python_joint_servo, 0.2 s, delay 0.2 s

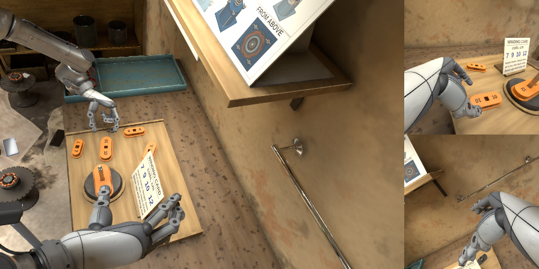R joints 77 80 -33 144 -122 93 -31, 516 -185 1249, 68 57 -45, 65 -76 2, 104, tips 9 -10 133, 25 112 135, 7 113 135, -11 113 131. L joints 92 57 -130 71 -157 -46 -58, 649 266 881, -34 -59 -74, -87 50 0, 34, tips 13 -15 134, 16 -85 135, 7 -47 80, -11 -43 71. Torso joints 704. Camera 409 -359 1674, 51 39 -76, 75 -64 18
right.servo_j([1.351, 1.395, -0.573, 2.506, -2.138, 1.623, -0.537])
right.gripper.move(0.104)
right.move_thumb(0.009, -0.010, 0.133)
right.move_index(0.025, 0.112, 0.135)
right.move_middle(0.007, 0.113, 0.135)
right.move_ring(-0.011, 0.113, 0.131)
left.servo_j([1.610, 1.002, -2.269, 1.239, -2.742, -0.801, -1.020])
left.gripper.move(0.034)
left.move_thumb(0.013, -0.015, 0.134)
left.move_index(0.016, -0.085, 0.135)
left.move_middle(0.007, -0.047, 0.080)
left.move_ring(-0.011, -0.043, 0.071)
torso.move(0.704)

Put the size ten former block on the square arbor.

left.servo_j([1.604, 0.999, -2.268, 1.233, -2.746, -0.799, -1.026])
left.move_thumb(0.013, -0.016, 0.134)
